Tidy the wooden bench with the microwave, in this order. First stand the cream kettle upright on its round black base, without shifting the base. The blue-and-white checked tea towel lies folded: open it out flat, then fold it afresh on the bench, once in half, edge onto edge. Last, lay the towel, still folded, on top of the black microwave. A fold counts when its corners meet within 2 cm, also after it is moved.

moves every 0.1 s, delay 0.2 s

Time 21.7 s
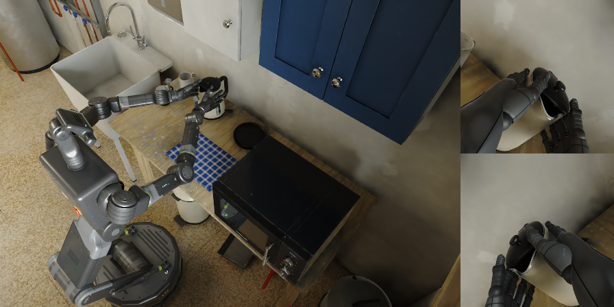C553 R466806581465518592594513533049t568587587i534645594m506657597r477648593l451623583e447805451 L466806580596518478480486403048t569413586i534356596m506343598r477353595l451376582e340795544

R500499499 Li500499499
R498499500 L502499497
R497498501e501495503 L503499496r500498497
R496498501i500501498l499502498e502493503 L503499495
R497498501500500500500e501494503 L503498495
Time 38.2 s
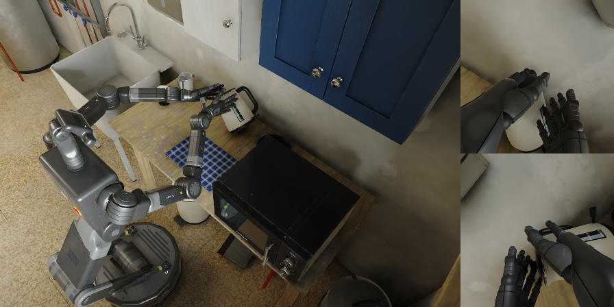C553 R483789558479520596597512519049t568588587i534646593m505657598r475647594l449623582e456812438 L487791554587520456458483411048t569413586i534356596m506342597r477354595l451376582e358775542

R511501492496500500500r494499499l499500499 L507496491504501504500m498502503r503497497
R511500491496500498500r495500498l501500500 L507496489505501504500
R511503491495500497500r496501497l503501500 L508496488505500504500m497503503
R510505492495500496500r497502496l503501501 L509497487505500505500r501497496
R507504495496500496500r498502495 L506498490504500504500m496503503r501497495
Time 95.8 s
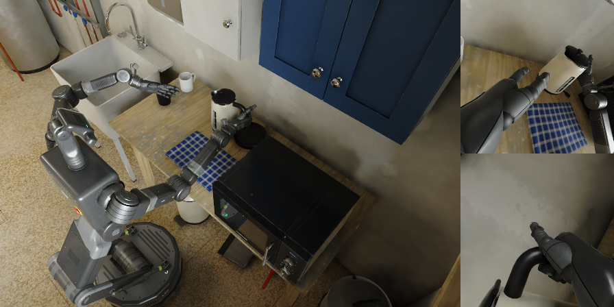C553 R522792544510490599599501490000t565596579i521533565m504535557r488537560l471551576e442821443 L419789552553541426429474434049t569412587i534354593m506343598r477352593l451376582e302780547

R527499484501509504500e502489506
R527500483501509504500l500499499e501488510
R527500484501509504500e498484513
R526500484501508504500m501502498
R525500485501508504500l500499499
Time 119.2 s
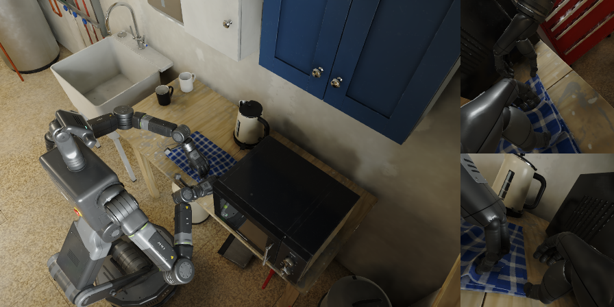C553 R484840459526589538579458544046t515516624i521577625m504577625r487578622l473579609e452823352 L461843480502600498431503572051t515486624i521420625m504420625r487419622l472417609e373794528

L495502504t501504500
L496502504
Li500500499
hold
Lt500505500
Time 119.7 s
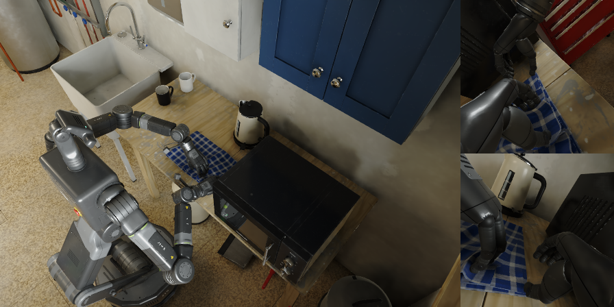C553 R484840459526589538579458544045t515517624i521577625m504577625r487578622l473579609e452823352 L460843481502600498431503572051t515486625i521421625m504420625r487419622l472417609e372794529

Rt500500501
Li500500501
hold
Rt499500500
Rt499499499 Lt500504499
Li500499500
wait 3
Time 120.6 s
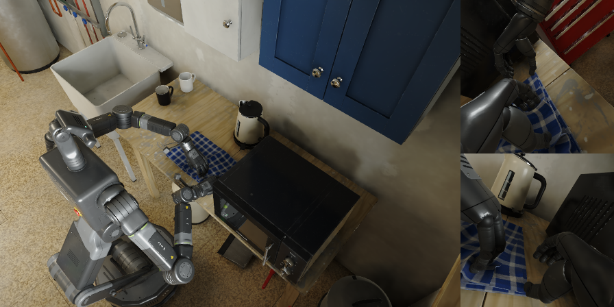C553 R484840459526589538579458544045t515517624i521577625m504577625r487578622l473579609e452823352 L460843481502600498431503572054t515488624i521420625m504420625r487419622l472417609e372794529

L499500500501500500500t500501501
L499500501501500501500
L498500501501500501500
Rt499499500 L498500502i501500500
Lt500500501
L497500502
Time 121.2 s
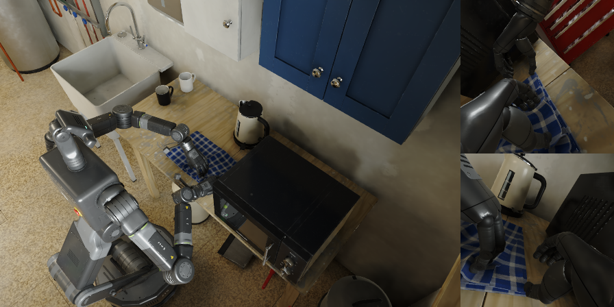C553 R484840459526589538579458544045t515517624i521577625m504577625r487578622l473579609e452823352 L460843481501600499431502572054t515489624i521419625m504420625r487419622l472417609e372794529

L497501503t500499500
L497501503i500501500
L497501503
Rt499499501 L497501503
L497501503i499502500
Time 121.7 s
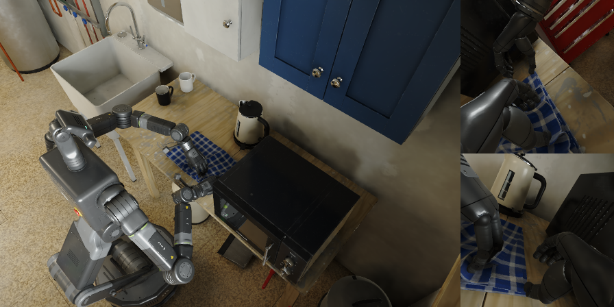C553 R484840459526589538579458544045t515517624i521577625m504577625r487578622l473579609e452823352 L459843482501600499431502572052t515486625i522419625m504420625r487419622l472417609e371794530

L497501503
Lt500502500
Rt499498500 Li500502500
Lt500503499
Li500503500
hold
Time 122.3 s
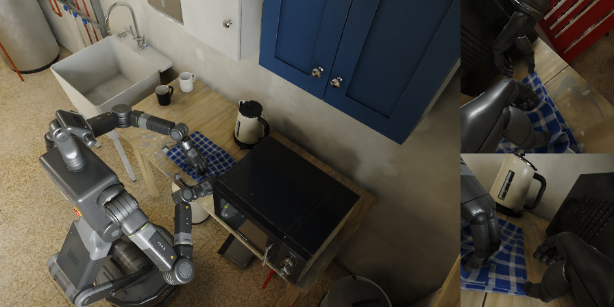C553 R484840459526589538579458544045t515517625i521577625m504577625r487578622l473579609e452823352 L458843483501600499431502572052t515486625i521419625m504420625r487419622l472417609e371794530

Rt499498499 L498500501
hold
Lt500500501
L499496501
L499491500
L504489496
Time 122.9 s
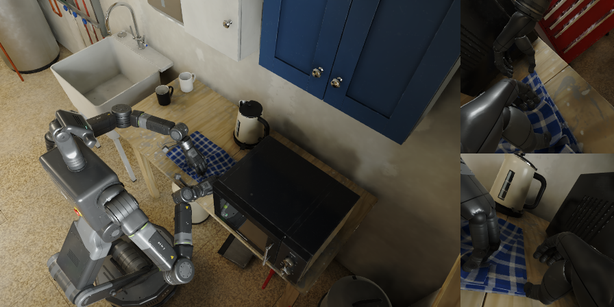C553 R484840459526589538579458544045t515517624i521577625m504577625r487578622l473579609e452823352 L458843483501600499431502572053t515488624i521420625m504420625r487419622l472417609e370794530

L508491491t500499500i500499500
Rt500499501 L511497488i500498500
L511502488
L507506493t500499500
L502507497
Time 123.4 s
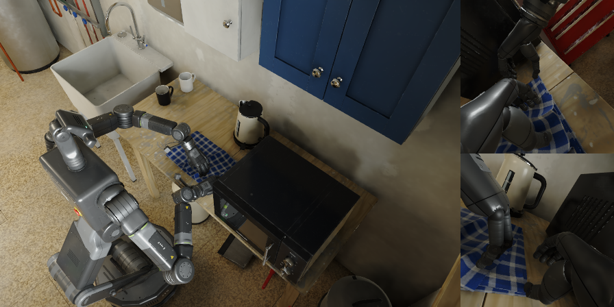C553 R484840459526589538579458544045t515517624i521577625m504577625r487578622l473579609e452823352 L462840480501600499431501572052t515487625i521420625m504420625r487419622l472417609e374793528

L499507500
L498505501
Le501498500
Rt499498500
hold
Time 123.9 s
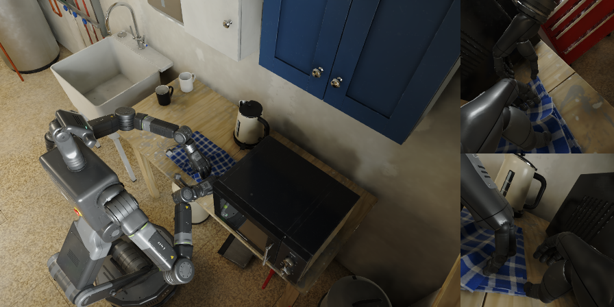C553 R484840459526589538579458544045t515517625i521577625m504577625r487578622l473579609e452823352 L463843478501600499431502572052t515487624i521420625m504420625r487419622l472417609e376794526

hold
L499498501t500506500i500494500m500494500r500494500l500494500
L499495501t501509500i501491500m500491500r500493500l500493500
L499494500t501510500i501491500
L499495500t500504500i500497500m500497500
Lt499500500i500501500
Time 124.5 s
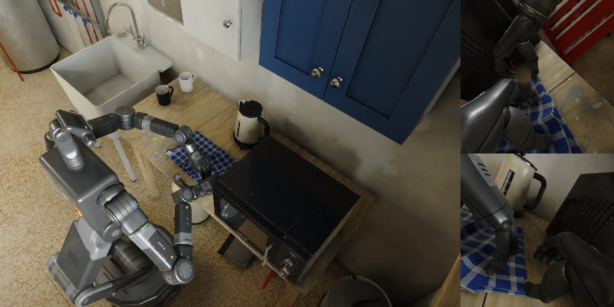C553 R484840459526589538579458544045t515517625i521577625m504577625r487578622l473579609e452823352 L463842478501600499431501572067t515494625i521412625m504412625r487413622l472410609e376793526

Lt500498500m500501500
Li500501500
Lt500499500
hold
Lt500495500i500506500m500506500r500506500l501504500
L499499501t500490500i500511500m500511500r500511500l501510500
L498499501t500496500i500502500m500501500r500505500l500505500
Lt501484498i499507499m500504499r500505500l500504500
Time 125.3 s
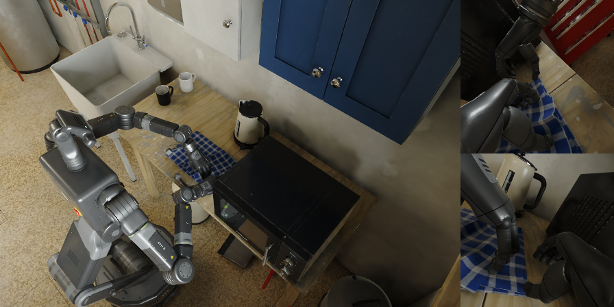C553 R484840459526589538579458544045t515517625i521577625m504577625r487578622l473579609e452823352 L463841478501600499431501572061t515492625i521415625m504415625r487415622l473414610e376793526

Lt500498500i500504500m500504500
L499500501t500497500m500505500r500503500l500503500
Rt500498499 L499501501t500498500i500502500m500501500
L499503500t501484497i500508499m500503499
L499504500t500501500i500499500m500501500
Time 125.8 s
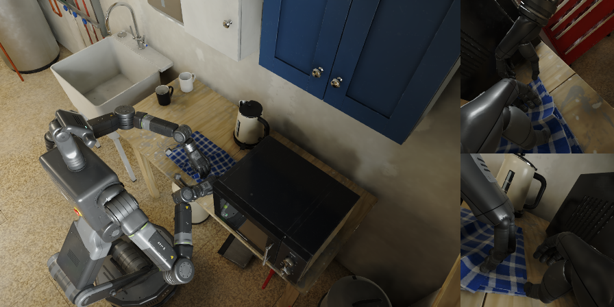C553 R484840459526589538579458544045t515517624i521577625m504577625r487578622l473579609e452823352 L463842478501600499431501572044t515482624i521424625m504423625r487423622l473421610e375793527

L499503500i500498500
Rt499498501 L499502500
Li500496500
Lt499504501i500497501
Li500496501
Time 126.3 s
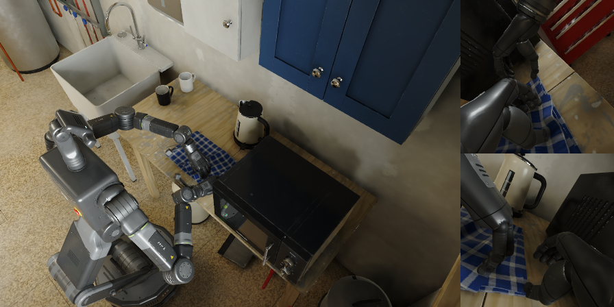C553 R484840459526589538579458544046t515516624i521577625m504577625r487578622l473579609e452823352 L463843478501600499431502572040t515480624i521426625m504424625r487423622l473421610e375794526

Lt499505501
hold
hold
L499502501499500499500t500499500i500501500m500503500r500503500l500501500
L498502502t500495500i500505500m500505500r500505500l500504500
L497502503499500499500r500505500
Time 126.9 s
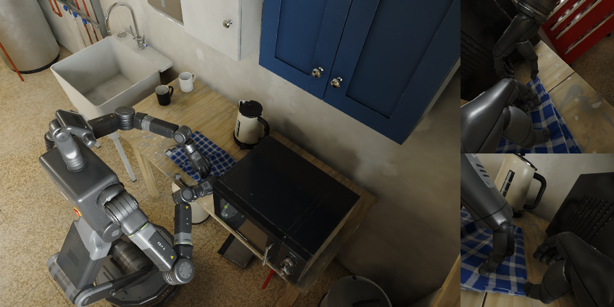C553 R484840459526589538579458544045t515517624i521577625m504577625r487578622l473579609e452823352 L463843478501600499431502572042t515482625i521425625m504424625r487423622l473421610e375794526

L497502503t500495500i500505500m500505500r500505500l500503500
L497502503t500495500i500505500m500505500r500505500l500504500
Rt500498500 L497502503t500495500i500505500m500505500r500505500l500504500
L497502503t500495500i500506500m500505500r500505500l500504500
L496502503t499494500i500506500m500505500r500505500l500504500
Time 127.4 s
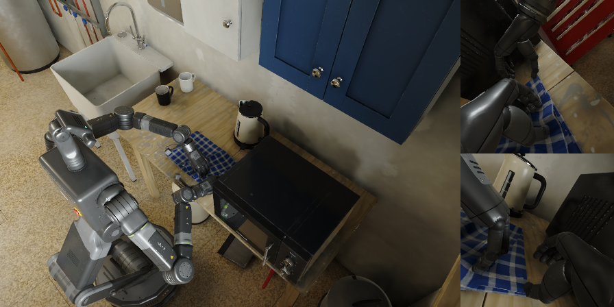C553 R484840459526589538579458544045t515517624i521577625m504577625r487578622l473579609e452823352 L462843479502600498431503572030t515477625i521431626m504432625r487431622l472427610e374794527

L496502503t499494500i500506500m500505500r500505500l500505500
L496502503t500494500i500507500m500505500r500505500l500505500
L497502503t500494499i500507499m500505500r500505500l500506500
L497502503t500493499i500508499m500505500r500505500l500506500
L496502503i500507499m500505500r500506500l500506500
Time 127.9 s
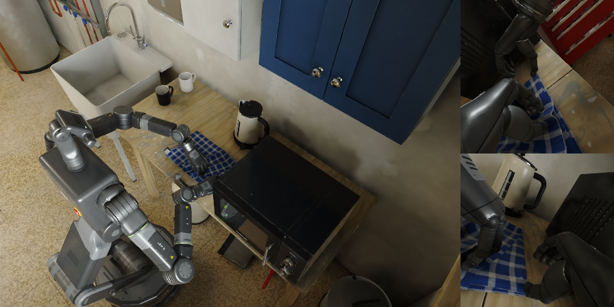C553 R484840459526589538579458544045t515517624i521577625m504577625r487578622l473579609e452823352 L461843480502600498431503572016t515470625i521438626m504439625r487439622l472434610e373794528

Rt499499501 L496502503t500495500i500506500m500505500r500506500l500506500
L496502503t500496500i500506500m500505500r500506500l500506500
Lt500496500i500506500m500505500r500506500l500506500
L497502502t500495500i500507499m500506500r500506500l501506500
Rt499498500 L497502502t500494500i500507498m500506499r500505500l501506500
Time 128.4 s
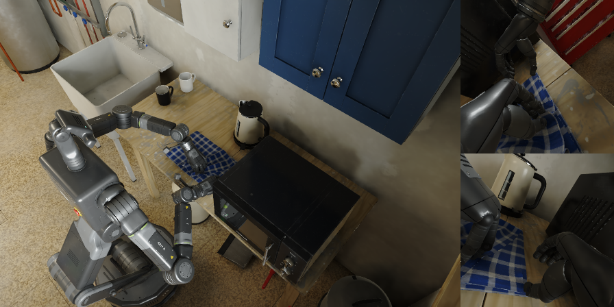C553 R484840459526589538579458544045t515517625i521577625m504577625r487578622l473579609e452823352 L460843481503600498431504572002t515463625i521446626m504446626r487447622l472443610e372795529

L497502502t500493500m500506499l501505499
Lt500489497i499508498m500504498
Lt502475490i498515494m501508496
Rt499498499 Lt505463481i497522490m501511494
Lt505460478i497524488m501512493
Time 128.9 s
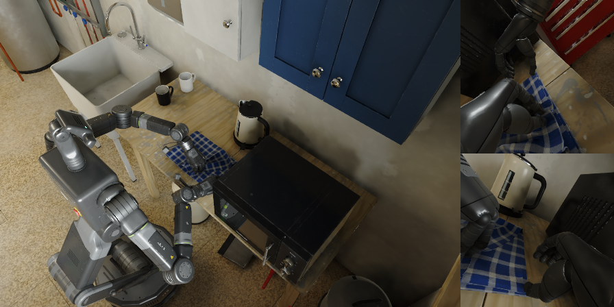C553 R483840459526589538579458544045t515517625i521577625m504577625r487578622l473579609e452823352 L459843482503600498431503572000t515462626i522448626m504450626r487453622l473451609e371795530

L499502501
Lt505461479
hold
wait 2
R499497500 L499498501
R499494500t500498501 L498493501
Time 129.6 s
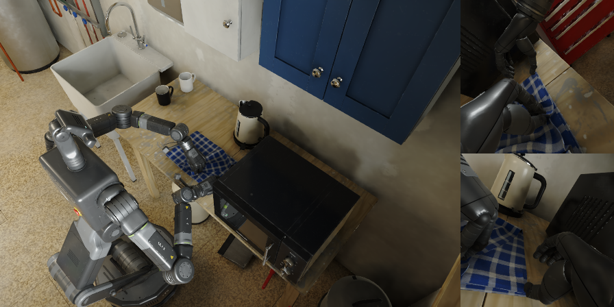C553 R484840459526589538579458544045t515517624i521577625m504577625r487578622l473579609e452823352 L459843482503600498431503572000t516460625i522448626m508450626r487453622l473451609e371795530

R500490500 L498485502
R499487500t500501500 L498478503
R499484499 L498474503
R498483499t500502500 L498472503e500484505
R499484499 L497470505499500499500e497483507
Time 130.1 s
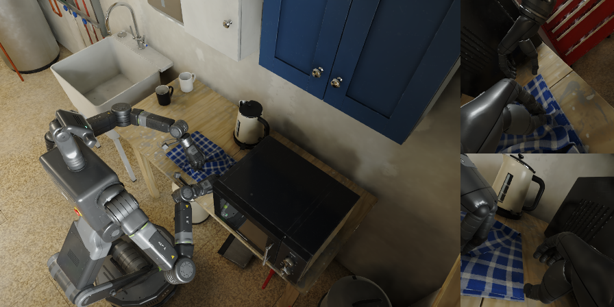C553 R484837459526589538579458544046t515515625i521577625m504577625r487578622l473579609e453822352 L459837483502600498431503572000t517460625i522448626m508450626r487453622l473451609e371792531

R499486500501500500500 L495466508498499497500
R499488501 L493461512497497494500
R498490502502500501500 L491456516496496491500
R498492502502500502500 L489452519494496489500
R499494502502499501500 L488451520494495488500
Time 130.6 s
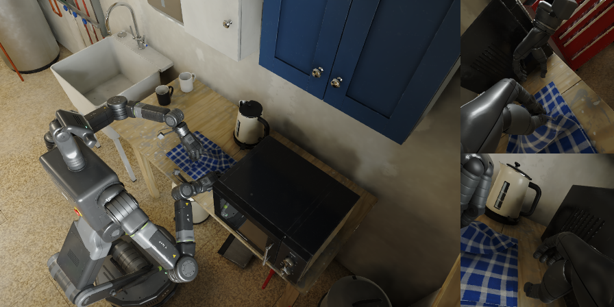C553 R484829459526588539580457543045t515517625i521577625m504577625r487578622l473579609e456820353 L457817488510599494429511569000t517460625i522448626m508450626r487453622l473451609e365784537

R499494502502499501500 L488450520494495488500e473490516
R500494501502500501500 L489450520494495488500e474489514
R499493502502500501500 L489450520494495488500
R499493502503500501500 L489449521493495488500
R498494502 L488451520493495488500
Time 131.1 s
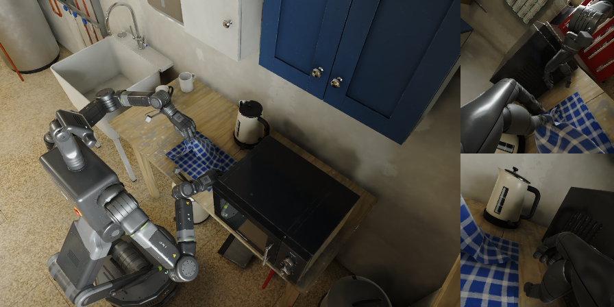C553 R484827460524587542580458542045t515517625i521577625m504577625r487578622l473579609e456820353 L453795497530595487428531562000t517460625i522448626m508450626r487453622l473451609e354780543

R499494502502500501500 L488451520494495488500
R499493502502499501500 L488451520494495488500
R499494502503499502500 L489450520494495488500e483493505
R498495502503500502500 L489451520494494488500e483490505
R498495503503500502500 L490451520494494488500
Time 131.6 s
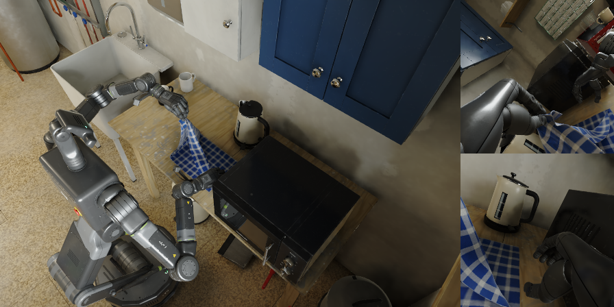C553 R484824461521586546581458541045t515517625i521577625m504577625r487578622l473579609e457819354 L449769507551584480432553551000t516461625i522448626m508451626r487453622l473451609e344778547

R496495504504499502500 L490452520494495488500
R496495504505499503500 L491451520494495488500
R495496504506499503500e497502498 L491451520494495488500
R495496505506500503500e497502499 L491450520494495488500
R495497505506500504500e496504500 L491451520494495487500
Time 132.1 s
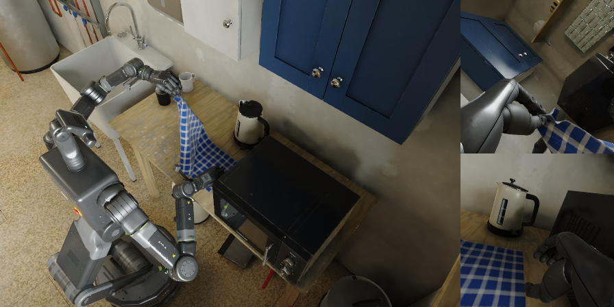C553 R482822463517583552582459539045t515517625i521577625m504577625r487578622l473579609e456820354 L445744517569569478441571538000t517461625i522448626m508451625r487453622l473451609e338774549

R495497505506499504500 L491451519494494487500
R495497505507499504500 L491451519494494488500
R495496505507499503500 L491450519494495488500e500488500
R495496504506499503500 L492451519494495487500e500487500
R495497505506499503500 L492452519494495487500e503489499
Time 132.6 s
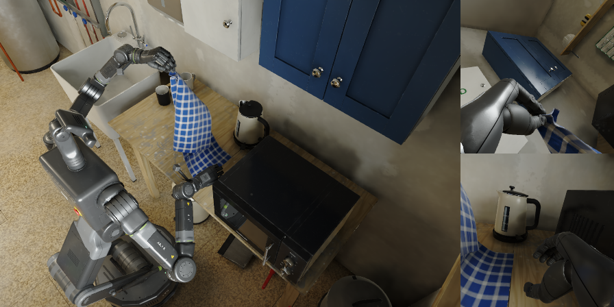C553 R480821466511578562585460535045t515517625i521577625m504577625r487578622l473579609e454822354 L441718527583551479454585525000t516461625i522448626m508451625r487453622l473451609e336770549

R493497506507499504500 L492454517494495488500
R490497508508499505500 L493457515495495490500
R484497512510499506500 L495462511496496491500
R479497516512499506500 L496467508497496493500
R475498518513498507500 L496471506497497494500
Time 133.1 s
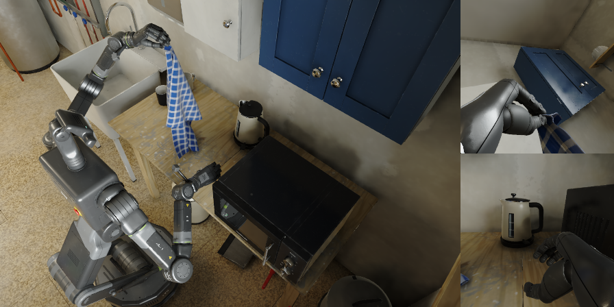C553 R476819470505570571587462532045t515517625i521577625m504577625r487578622l473579609e450826354 L438695536593531482471595513000t516461625i522448626m508451625r487453622l473451609e338764549

R473497519513498508500 L496473505497497494500
R473497519514498508500e473523517 L497474504497498494500
R473498519514498508500e471522517 L498474504498498494500
R473498519514498508500e467521517 L497474504498498494500e502486497
R473498519514498508500e464520518 L497474503497497495500e501485497
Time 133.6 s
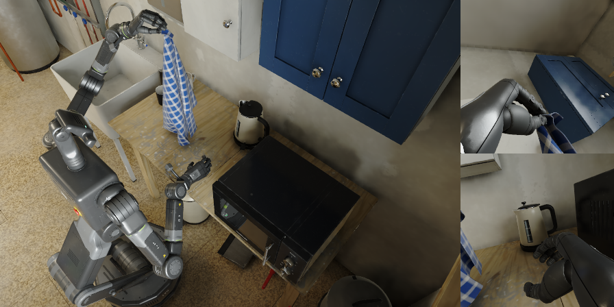C553 R463818480494552585591467526045t515517625i521577625m504577625r487578622l473579609e438838363 L437681539597521485480598507000t517461625i522448626m508451625r487453622l473451609e341758547

R474498518513499507500e464516518 L497475503497497495500e503487497
R476499517512499507500e465514517 L498477503498498495500e505489496
R481498514510499506500 L499482503498498496500e504491497
R488499509507499504500 L499487502e501493498
R494499504e492502503 L499493500e501497499
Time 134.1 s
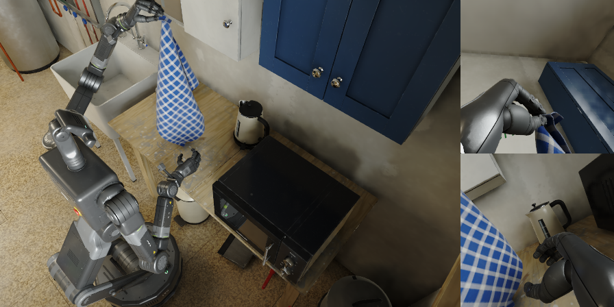C553 R450816490487530594594473522045t515517625i521577625m504577625r487578622l473579609e421847371 L436668541599512488489599502000t517461625i522448626m507452625r487453622l473451609e343751545

Re499502502 L500497499500500499500e501500500
hold
hold
hold
hold
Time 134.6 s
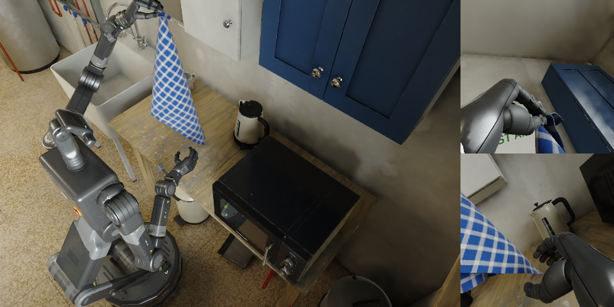C553 R448816492485526595594475521045t515517625i521577625m504577625r487578622l473579609e416849374 L436666542599510489490600501000t517461625i522448626m507452625r487453622l473451609e344750545

hold
L500499498
hold
L500499498
hold
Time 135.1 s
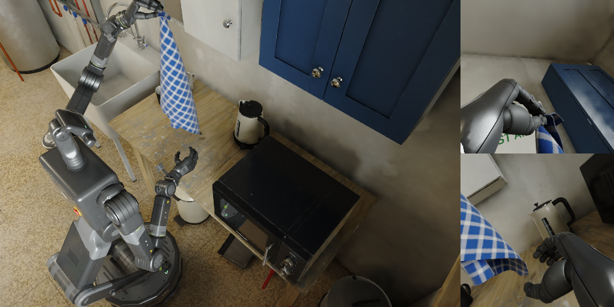C553 R448816492485526595594475521045t515517625i521577625m504577625r487578622l473579609e416849374 L436666542599510489490600501000t517461625i522448626m507452625r487453622l473451609e344750545

hold
hold
hold
hold
hold
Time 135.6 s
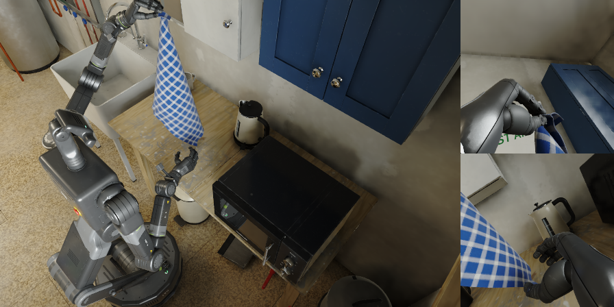C553 R448816492485526595594475521045t515517625i521577625m504577625r487578622l473579609e416849374 L436666542599510489490600501000t517461625i522448626m507452625r487453622l473451609e344750545

hold
hold
hold
hold
hold
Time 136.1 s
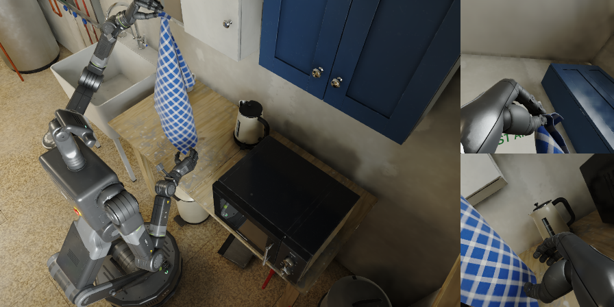C553 R448816492485526595594475521045t515517625i521577625m504577625r487578622l473579609e416849374 L436666542599510489490600501000t517461625i522448626m507452625r487453622l473451609e344750545

hold
hold
hold
hold
hold
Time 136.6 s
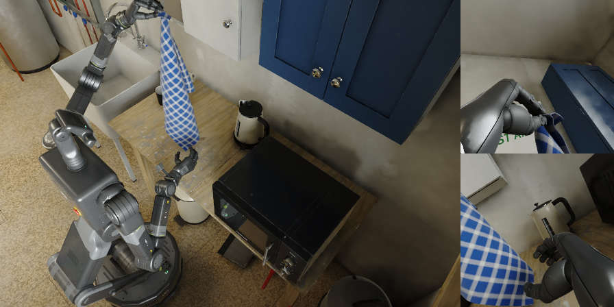C553 R448816492485526595594475521045t515517625i521577625m504577625r487578622l473579609e416849374 L436666542599510489490600501000t517461625i522448626m507452625r487453622l473451609e344750545

hold
hold
hold
hold
hold
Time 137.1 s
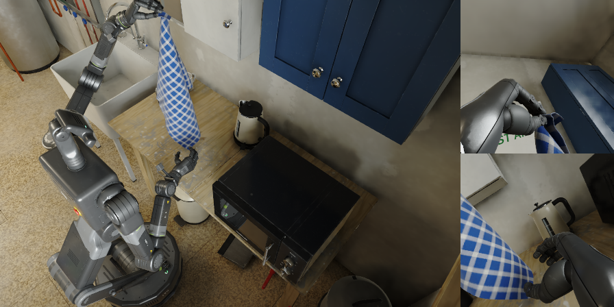C553 R448816492485526595594475521045t515517625i521577625m504577625r487578622l473579609e416849374 L436666542599510489490600501000t517461625i522448626m507452625r487453622l473451609e344750545

hold
hold
hold
hold
hold
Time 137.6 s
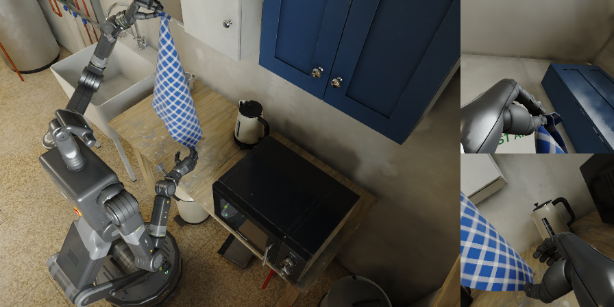C553 R448816492485526595594475521045t515517625i521577625m504577625r487578622l473579609e416849374 L436666542599510489490600501000t517461625i522448626m507452625r487453622l473451609e344750545

hold
hold
hold
hold
hold
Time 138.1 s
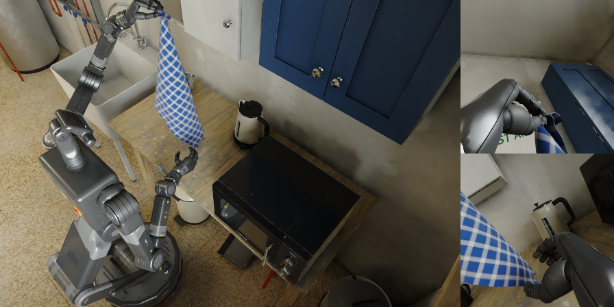C553 R448816492485526595594475521045t515517625i521577625m504577625r487578622l473579609e416849374 L436666542599510489490600501000t517461625i522448626m507452625r487453622l473451609e344750545

hold
hold
hold
hold
hold
